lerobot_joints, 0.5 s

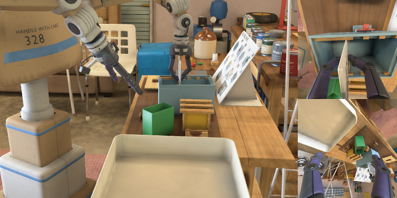R joints 111 27 -104 98 -50 10 16, 475 -72 265, 26 48 -84, -88 47 0, 126, tips 0 -74 146, 0 74 147. L joints 111 44 -126 83 -69 18 -23, 433 401 147, 0 -3 -100, 87 49 -1, 0, tips 0 6 146, 0 -8 146. Torso joints 528. Base. Camera 1049 -942 608, -46 81 -35, 87 49 0
{"right_j1.pos": 111.1, "right_j2.pos": 27.2, "right_j3.pos": -103.6, "right_j4.pos": 98.1, "right_j5.pos": -50.3, "right_j6.pos": 10.0, "right_j7.pos": 16.0, "right_grip.pos": 100, "right_thumb_x.pos": 0.0, "right_thumb_y.pos": -74.4, "right_thumb_z.pos": 146.1, "right_index_x.pos": 0.0, "right_index_y.pos": 73.7, "right_index_z.pos": 146.7, "left_j1.pos": 111.1, "left_j2.pos": 44.3, "left_j3.pos": -125.9, "left_j4.pos": 83.4, "left_j5.pos": -69.3, "left_j6.pos": 17.7, "left_j7.pos": -23.0, "left_grip.pos": 0, "left_thumb_x.pos": 0.0, "left_thumb_y.pos": 6.4, "left_thumb_z.pos": 145.6, "left_index_x.pos": 0.0, "left_index_y.pos": -8.0, "left_index_z.pos": 146.0, "t1.pos": 528.0, "forward.pos": 0.0, "left.pos": 0.0, "turn_left.pos": 0.0}

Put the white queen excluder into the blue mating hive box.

{"right_j1.pos": 111.2, "right_j2.pos": 27.1, "right_j3.pos": -103.5, "right_j4.pos": 98.1, "right_j5.pos": -50.4, "right_j6.pos": 10.1, "right_j7.pos": 16.1, "right_grip.pos": 100, "right_thumb_x.pos": 0.0, "right_thumb_y.pos": -74.4, "right_thumb_z.pos": 146.1, "right_index_x.pos": 0.0, "right_index_y.pos": 73.6, "right_index_z.pos": 146.8, "left_j1.pos": 103.1, "left_j2.pos": 45.1, "left_j3.pos": -123.7, "left_j4.pos": 80.9, "left_j5.pos": -64.8, "left_j6.pos": 14.1, "left_j7.pos": -24.6, "left_grip.pos": 0, "left_thumb_x.pos": 0.0, "left_thumb_y.pos": -8.3, "left_thumb_z.pos": 138.2, "left_index_x.pos": 0.0, "left_index_y.pos": 15.4, "left_index_z.pos": 133.2, "t1.pos": 527.2, "forward.pos": 0.0, "left.pos": 0.1, "turn_left.pos": 0.0}
